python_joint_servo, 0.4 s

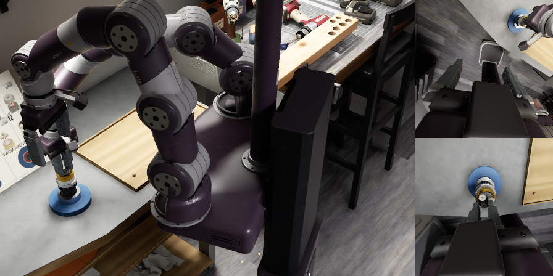R joints -25 44 32 64 0 40 44, 490 11 145, -1 0 -100, -33 -94 0, 21. L joints -1 6 0 119 0 55 1, 371 185 399, 0 0 -100, 0 -100 0, 94. Torso joints 834. Base. Camera -344 1052 1309, 28 -71 -64, -93 -36 -1
right.servo_j([-0.435, 0.772, 0.562, 1.111, 0.000, 0.701, 0.772])
right.gripper.move(0.021)
left.servo_j([-0.016, 0.102, 0.004, 2.075, 0.001, 0.960, 0.015])
left.gripper.move(0.094)
torso.move(0.834)
base.move(0.000, 0.000, 0.000)

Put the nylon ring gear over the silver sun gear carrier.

right.servo_j([-0.420, 0.723, 0.571, 1.148, 0.000, 0.705, 0.757])
right.gripper.move(0.061)
